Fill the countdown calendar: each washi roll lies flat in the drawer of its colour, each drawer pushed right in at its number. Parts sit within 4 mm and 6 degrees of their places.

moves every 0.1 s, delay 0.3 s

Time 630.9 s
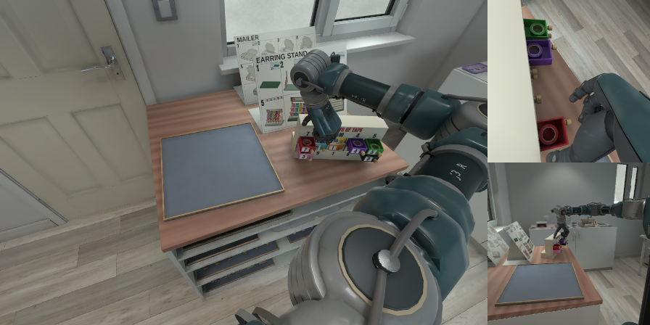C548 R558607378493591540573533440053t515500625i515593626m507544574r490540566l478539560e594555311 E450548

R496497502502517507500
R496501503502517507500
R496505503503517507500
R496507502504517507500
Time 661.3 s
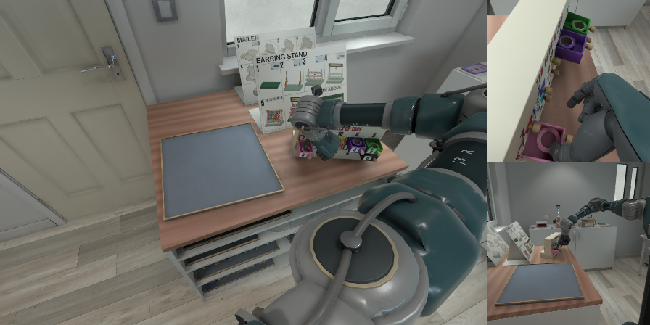C548 R563627379490591541596519481036t515512625i515582626m507544574r490540566l478539559e595546309 E450548

R501507504
R500504504500500499500
R499501504
R498500504
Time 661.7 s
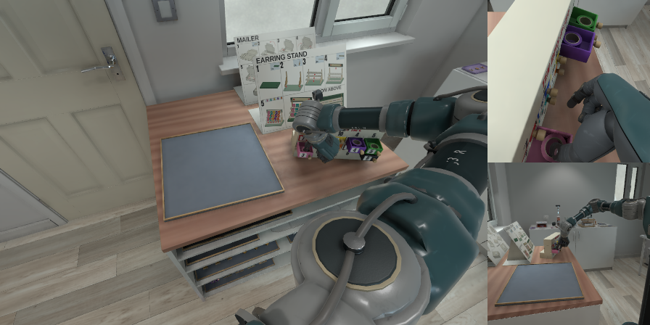C548 R565632381490591541596520481036t515512625i515582626m507544574r490540566l478539559e594548310 E450548

R498499503
R498499503
R498498501
R498496499
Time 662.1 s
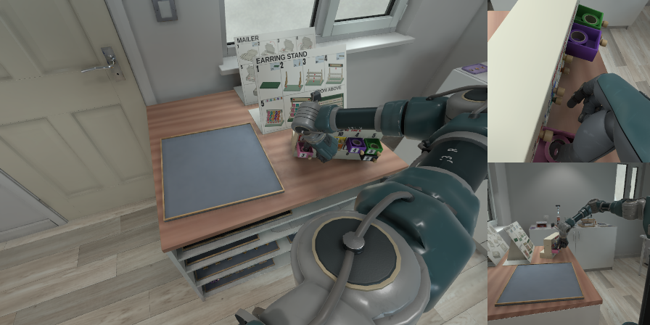C548 R565633383490591541596519481036t515512625i515582626m507544574r490540566l478539559e592548312 E450548

R497490495
R495484492
R493481491500504501500
R492482492499509503500
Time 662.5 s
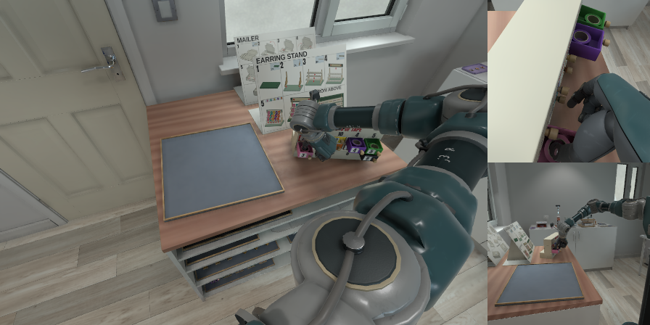C548 R564633384490591541596519481036t515512625i515582626m507544574r490540566l478539559e592548313 E450548

R492483493498512504500
R492485494498513504500
R494488496499511503500
R496493497499507502500
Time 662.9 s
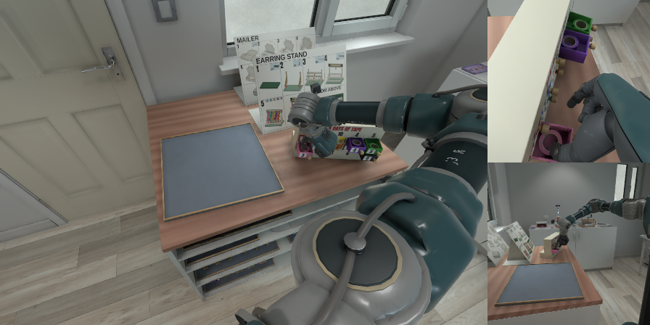C548 R562626381491591541595520475036t515512625i515582626m507544574r490540566l478539559e593548311 E450548

R498496498499504501500
hold
hold
hold
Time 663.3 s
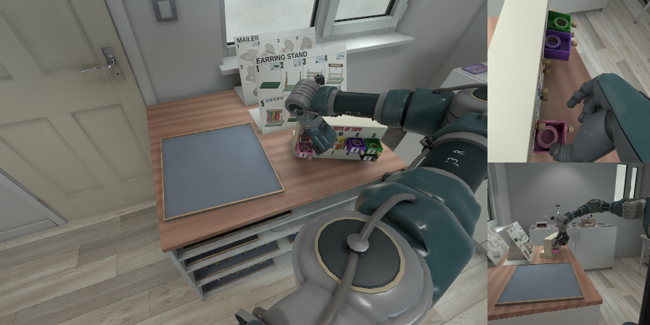C548 R559621379493591540589524460036t515512625i515582626m507544574r490540566l478539559e593548312 E450548

R500498497501502502500t500494500i500506500
R500495495501506504500t500488500i500512500
R501491493501510507500t500484500i500516500
R502488492501513509500t500485499i500514499
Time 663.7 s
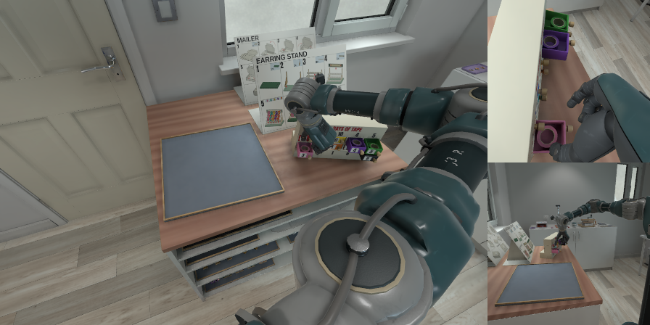C548 R559621379494592540588524459037t515512625i515582626m507544574r490540566l478539559e592548312 E450548

R503487491501515510500e508503489
R502487490502516510500e509504487
R502488491503516510500
R500488492503516510500
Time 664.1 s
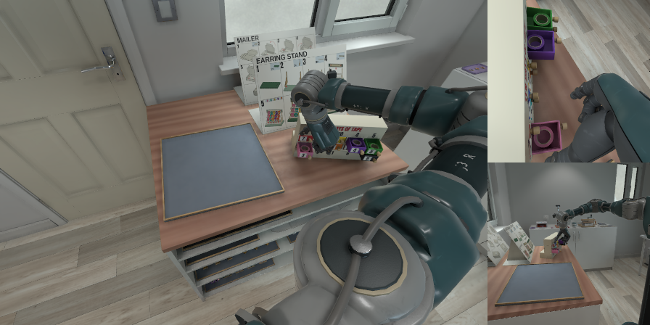C548 R560617377490590542577534446064t515493624i515601625m507544574r490540566l478539559e595548309 E450548

R498489495504516510500
R496492499505516509500
R495496503505516508500
R494500506506516508500
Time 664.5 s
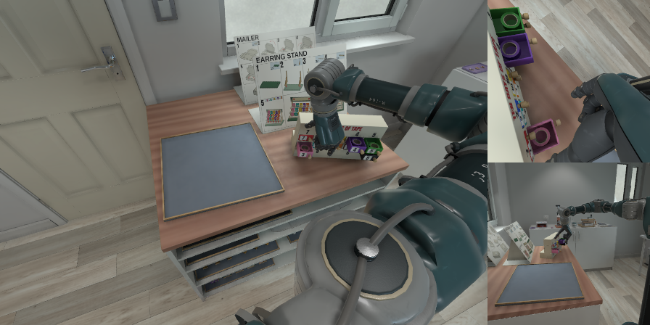C548 R560611374488587549557546432067t515491624i515602625m507544574r490540566l478539559e598549304 E450548

R494503508506516508500
R494506508507516507500e499506502
R493507509507515507500e500508501
R493508509508515507500
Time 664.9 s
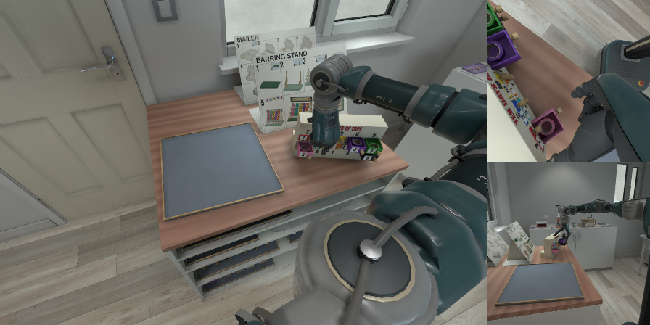C548 R558610376491581558534558425067t515491624i515602625m507544574r490540566l478539559e599549302 E450548

R494508508508516506500
R494507507507515505500
R495505505506511503500
R497504503504507502500
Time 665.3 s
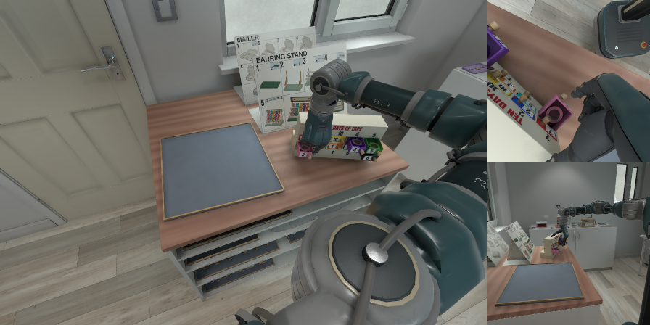C548 R556613381498574568510568427067t515491624i515602625m507544574r490540566l478539559e599552302 E450548

R498502501502504501500
hold
hold
hold
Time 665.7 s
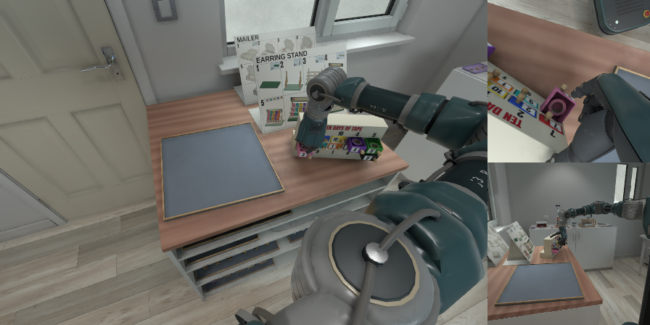C548 R555615383505569573496573432067t515491624i515602625m507544574r490540566l478539559e599552303 E450548

R500503499501500500500
R500506499502500500500
R500509498503500500500
R500511498504499500500
R500512498504499500500
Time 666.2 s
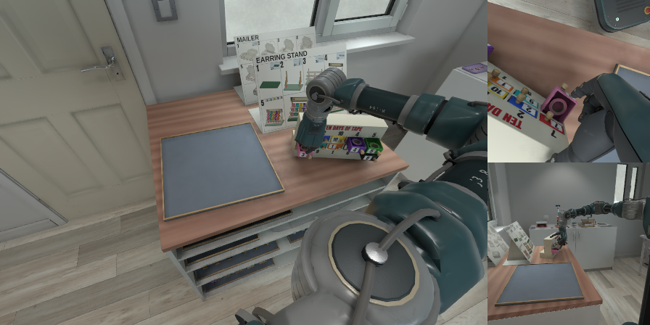C548 R555616383506568573496574432067t515491624i515602625m507544574r490540566l478539559e599552303 E450548

R499512498503500500500t500504501
R499511499503500500500t500508503
R500509499503500499500t500512504
R500505500503500499500t500516505
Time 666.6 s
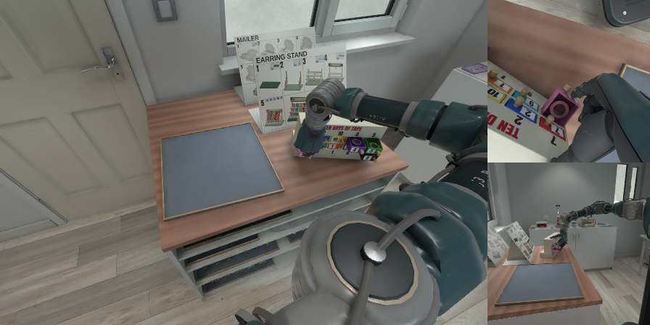C548 R555620383505563577496578437074t515484621i515602625m507544574r490540566l478539559e600551302 E450548

R500501501503500499500t500520506
R500500501502500500500t501521506
R499500501501500500500t501522506
R499500501501500500500t501522506
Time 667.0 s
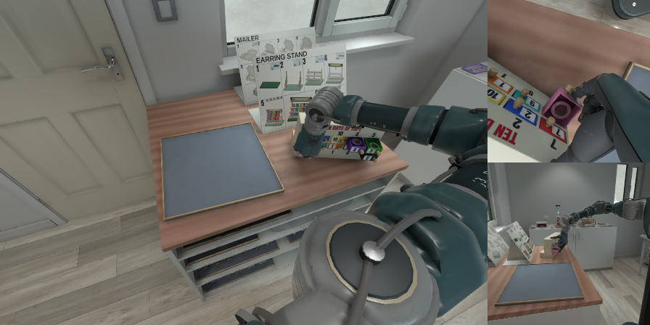C548 R555621384505558582496582443077t515481620i515602625m507544574r490540566l478539559e601551301 E450548

R500501501502500499500t501522505i500496501
R500502501t501522505
Ri501493503
Ri501491503
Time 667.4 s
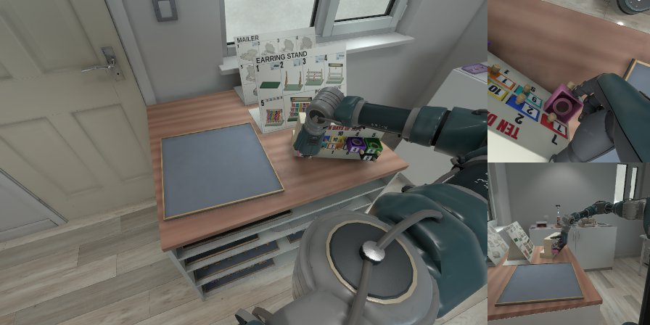C548 R555620385505555584496584446073t515487623i515606623m507544574r490540566l478539559e601551300 E450548

Ri501490503
Rt500521505i501491503
Ri501493502
hold
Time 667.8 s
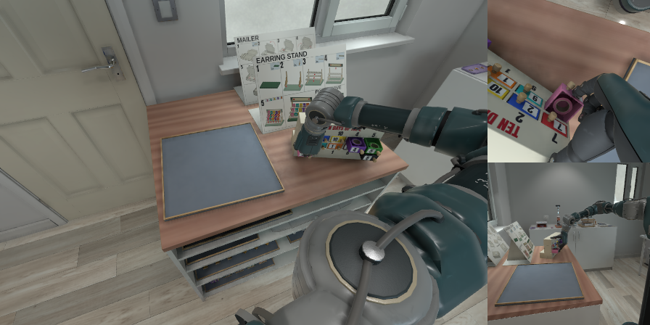C548 R555620385505554584497584446071t515488623i515604624m507544574r490540566l478539559e601551300 E450548

Rt500522505
R500504501501500500500t500522505
R500504501502500500500t499523505
R500504501502500499500
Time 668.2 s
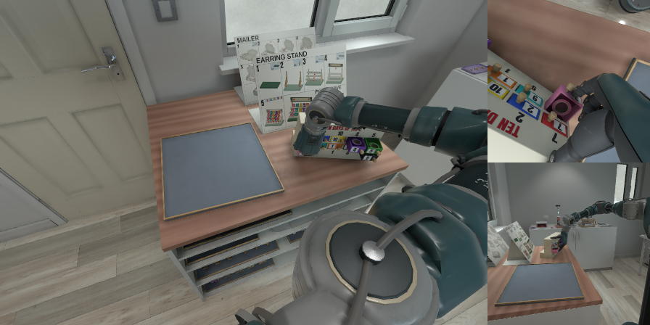C548 R555620385505554584497584446070t515488623i515603625m507544574r490540566l478539559e601551300 E450548

R500504502502500499500t500524505i500491503
R499504502503500499500e501504499
Rt500524505
Rt500524504i501490503
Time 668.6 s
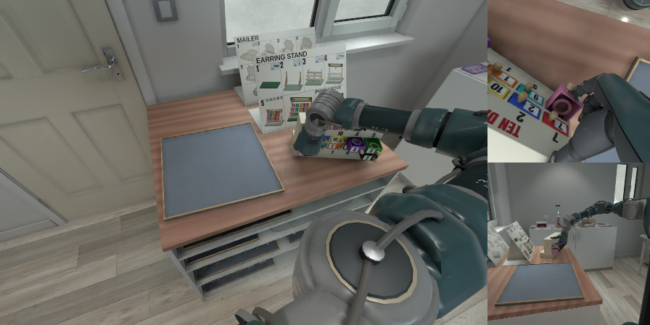C548 R555620385505551586497586449070t515489623i515604624m507544574r490540566l478539559e601551300 E450548

hold
R500504501t500524504
Rt500524503
hold
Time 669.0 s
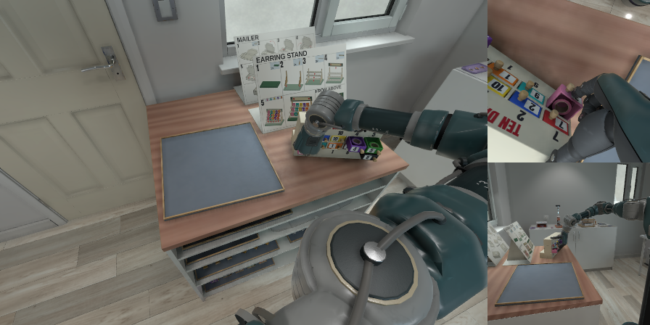C548 R555619386505549587497587451068t515490624i515602625m507544574r490540566l478539559e602551299 E450548

R500504501500500500500t500516503i500494502
R500504501501500500500t500507502i500498501
R500504501503500499500t500504501i500499500m500500499r500500499l501500499
R500504502504500499500
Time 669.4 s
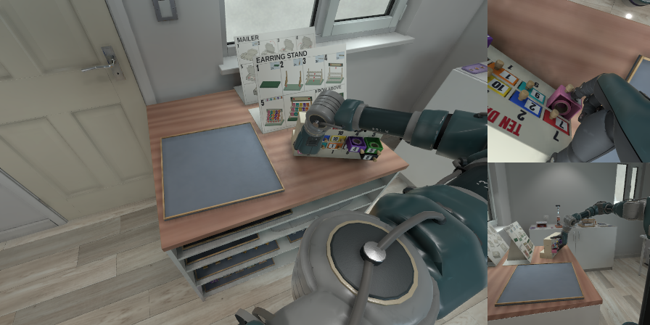C548 R555619386505549587497587451067t515490624i515601625m507544574r490540566l478539559e602551299 E450548

R499503502504500499500t500506502i500498501m500500499
R499502502503500499500t500505501m500500501r500500501l500500501
R499501502503500500500t501506502i501495502
R499501502503500500500t501507502
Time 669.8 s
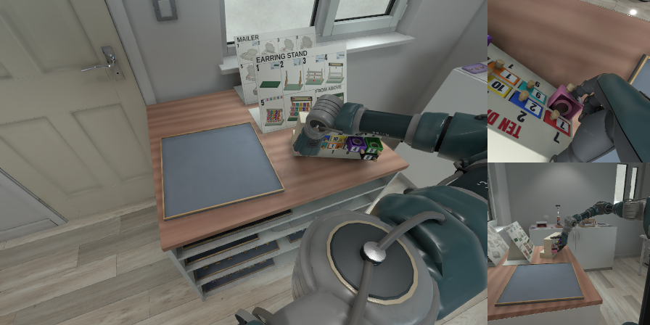C548 R555620386506546589497589454072t514487623i515603624m507544573r490540565l479539559e602551298 E450548

Rt500509502i501493502
Ri501492502
Rt500511502
Rt500512503i500491503
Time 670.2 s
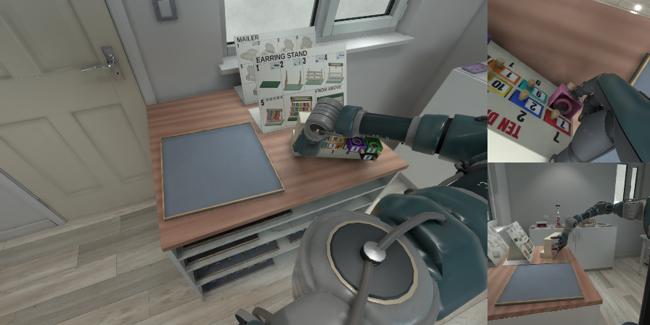C548 R555620386506543590497590457072t515488623i515605624m507544574r490540566l479539560e602551298 E450548

Rt500511502
Rt500512503i501490503
Rt500512503i501490503
R500501500498500499500i501490503
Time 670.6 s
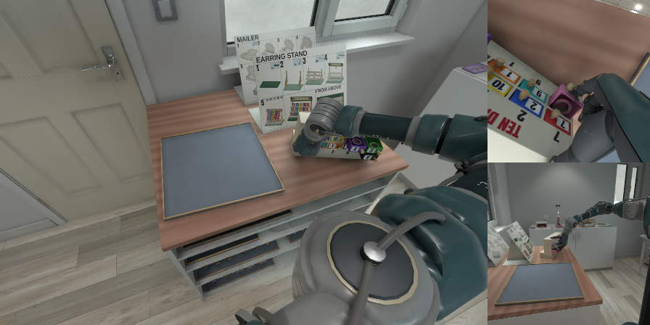C548 R555620386506543590497590457071t515488623i515604624m507544574r490540566l479539560e602552298 E450548

R500499499496500500500t500514503i501491502
R499498499495500500500t500515503
R499496498496500500500t500516503
R499494497495500500500t500516503i500497500
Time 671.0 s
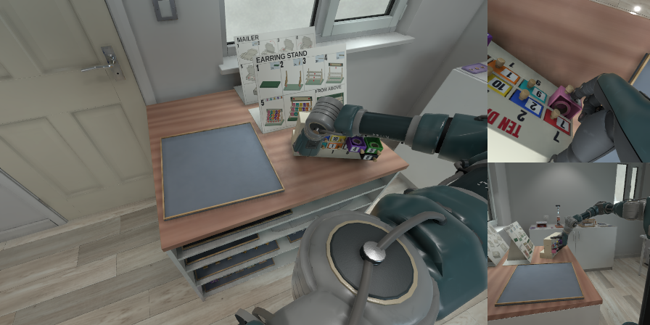C548 R555620386506544589497590456068t515489623i515599626m507544574r490540566l479539560e602551298 E450548

R499492497495501500500t500515502
R499494497t501514502i500503499
Rt501510501i500506499
Rt501509501
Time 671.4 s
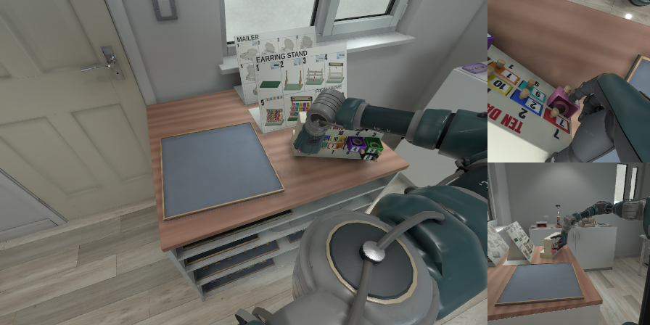C548 R555618385505550586497587450059t515495625i516593627m507544574r490540566l479539560e602551298 E450548

R500500498t500508501
R500500498499500500500t500502500i499498500
R500499499498500500500t500503500i500495501
R499498499497500500500t500505500i500492501m500500498r500501498l500500498
R499497500496500500500i500494501m500500497r500500497l500500497
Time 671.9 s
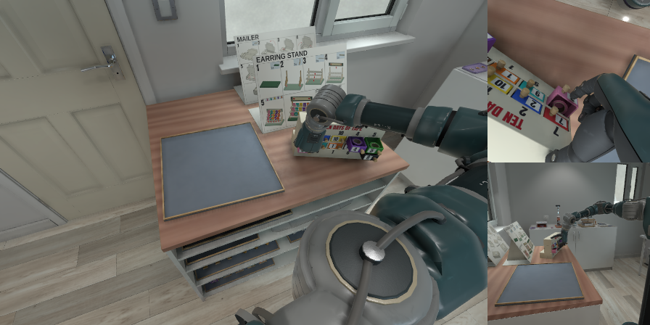C548 R555617385506551586497586449057t515499625i515599625m507544574r490540566l479539560e602551298 E450548

R499496500496500500500t500497499i500503499m500500501r500500501l500500501
R499496500496500500500t500496499i500505499r500500502l500500502
R500496500496500500500t500494499i500506499
R500496500497500501500t500497500
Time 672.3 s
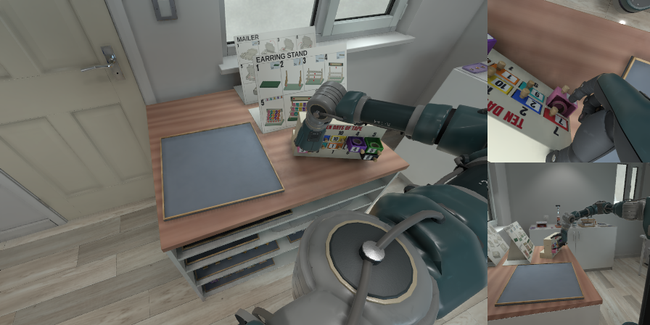C548 R555616385506554584497584446053t515500625i515592627m507544572r490540564l479539558e601551299 E450548

R499496500497500501500
R499498499498500500500
R499499499
hold
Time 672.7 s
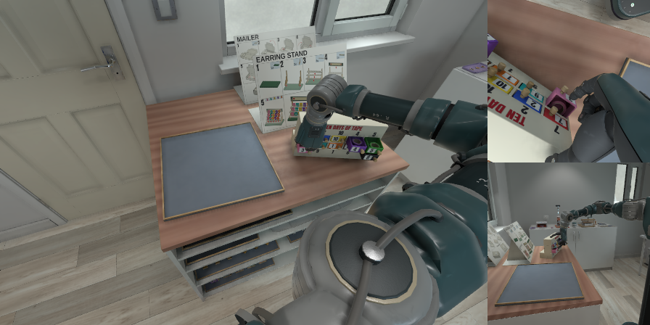C548 R555615385505559581496581441061t515495624i515598625m507544575r490540566l478539560e601551300 E450548

hold
R499504499501500500500
R499508499502500500500
R500511499503500499500
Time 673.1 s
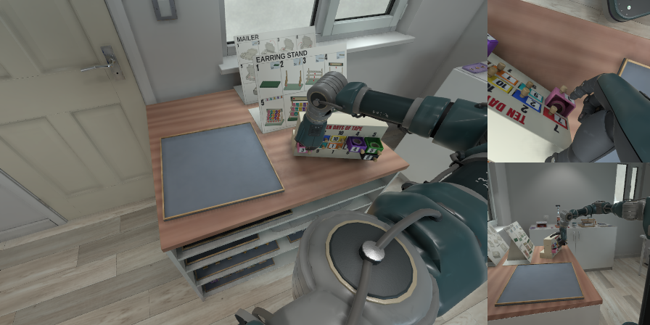C548 R555614385505561579496580440061t515495624i515598625m507544575r490540566l478539560e600551301 E450548

R500511499504500500500
R500512498504500500500
R500512498504500500500t501505501
R500512499503500499500t501508502
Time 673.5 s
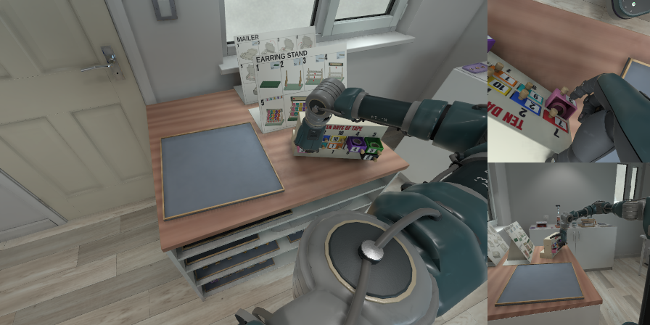C548 R555618385506558581497582442064t515493624i515598625m507544575r490540566l478539560e600550301 E450548

R500510499502500499500t501512503e500505501
R500507500502500500500t501515503e500504500
R500504501502500500500t500519504e500502500
R500502501502500500500t500521504
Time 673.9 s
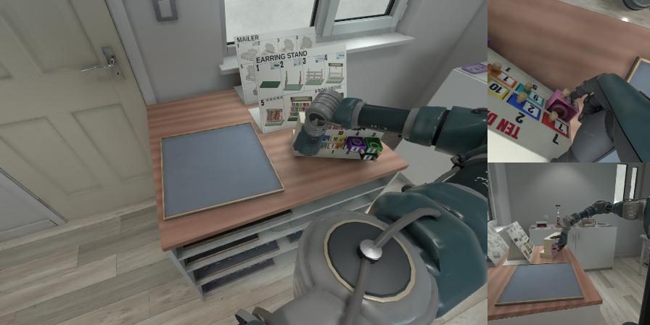C548 R555621386506552586497586449072t515484622i515598625m507544575r490540566l478539560e601550300 E450548

R500502501501500499500t500521504
R500502500501500499500t500522503
R500503500501500500500t500522503
Rt500523503i500498501
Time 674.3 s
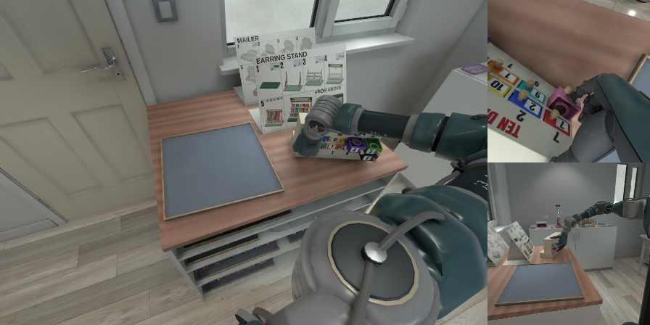C548 R555621386505546588497589454069t515488623i515599625m507544575r490540566l478539560e602552299 E450548

Rt500523503i500496501
Rt500523503i500495501
Rt500524503i500495501
Ri500494501
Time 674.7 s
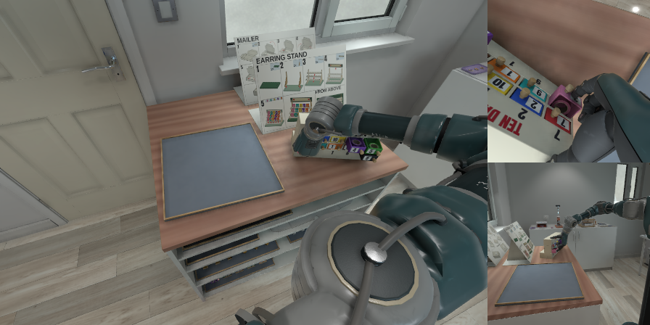C548 R555621387505544589497590456068t515490623i515602625m507544575r490540566l478539560e602552299 E450548

R500504500501501499500t501525503
R500505501503501499500i501494501
R500505502504500499500t501526503i501493501
R500505502504500499500i501492502
R500505502504500500500t501526503i501491502
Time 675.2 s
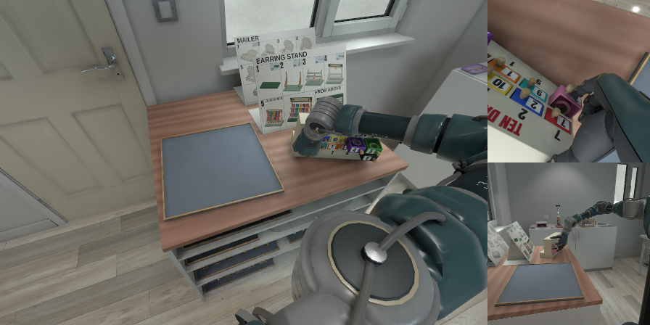C548 R555621387506544590497590456067t514490623i514601624m507544575r490540566l478539560e602552299 E450548

R500505502504500500500
R500504503505500499500t500525503i501490502
R500504503504500499500t500524503i501490503
Rt500523503
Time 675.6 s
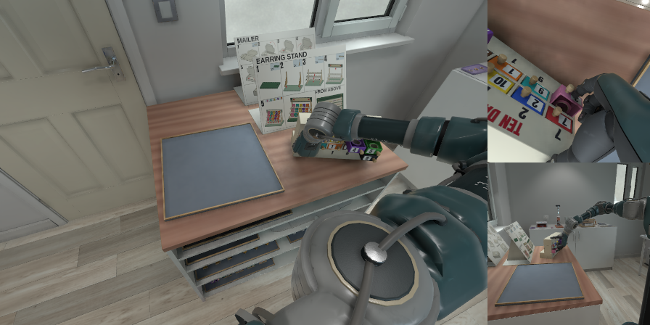C548 R555621388506538592497592462067t515491623i514601624m507544575r490540566l478539560e602552298 E450548

R500504501501500500500t500522503
Ri502491502
Rt500522503
Rt500522503
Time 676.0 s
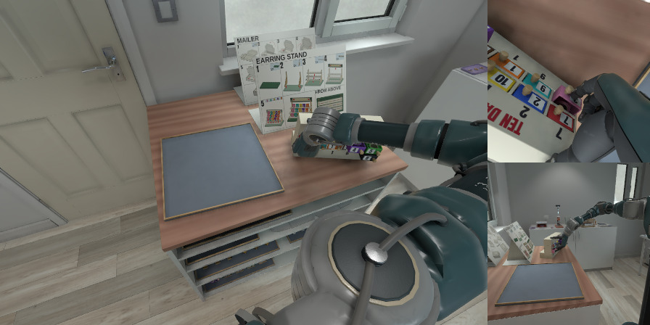C548 R555621388506534594498594467065t515492624i515599625m507544575r490540566l478539560e602553298 E450548

R500503502502501499500i501492501
R500504502504501499500
R500504503505500499500
R500504503505500499500t500522503
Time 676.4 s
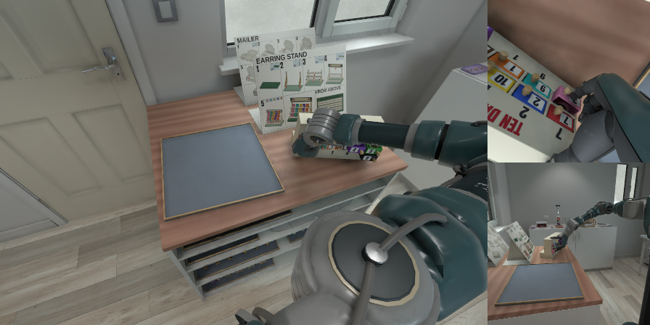C548 R555621388505533594498594467065t515491624i516598626m507544575r490540566l478539560e602553298 E450548

R500504503505500499500i500493501
R500504503505500499500t500522503
R500504503505500499500
R500504503505500499500t500523503
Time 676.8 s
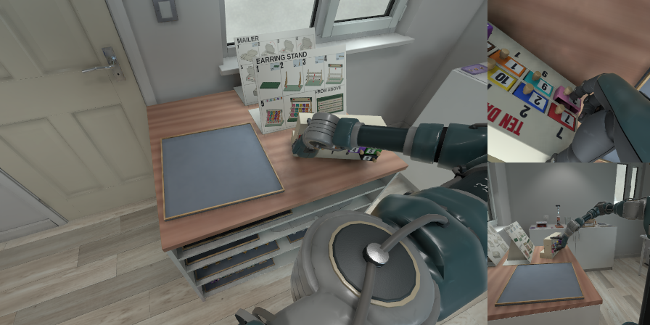C548 R555621389506527596498596473064t515492624i516597626m507544575r490540566l478539560e602553298 E450548

R500504503506500499500i501494501
R500504503505500499500
R500504502503501500500
R500503501502501500500t499523502i500494502
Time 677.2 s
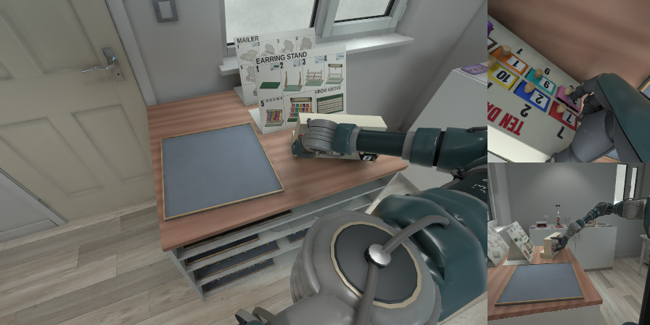C548 R555622390506521598499598479063t515492624i515597625m507544575r490540566l478539560e603554297 E450548

hold
hold
R500504501501500499500
R500504502502500499500
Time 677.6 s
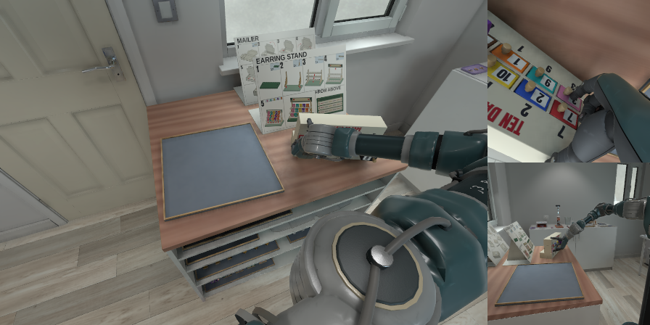C548 R555621390506516598499599484063t515493624i515598625m507544575r490540566l478539560e603555297 E450548

Ri501495501
R500504501
Ri501495500
hold
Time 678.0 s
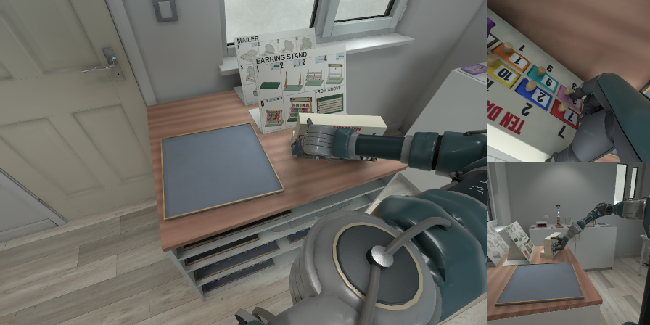C548 R555621391506515599499599485062t515494624i515597626m507544575r490540566l478539560e603556297 E450548

hold
R501503500498500500500t500523502
R500501500496500500500
R500496499495501500500t500523502i500496501
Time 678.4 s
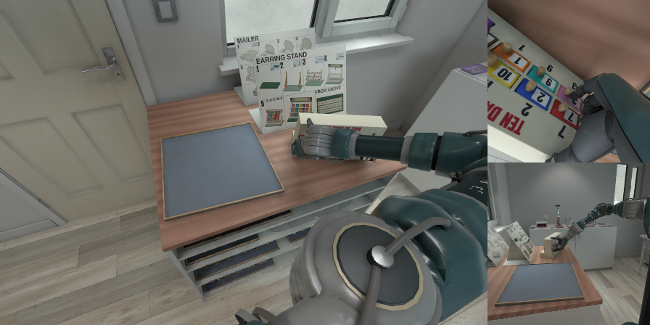C548 R555622391506515599499599485063t515493624i515598625m507544575r490540566l478539560e603556297 E450548

R500491499494501500500i500499501
R500490499494500500500i500502500
R499490498495500500500t501515501i500504500
R499489492t501510500i500504499
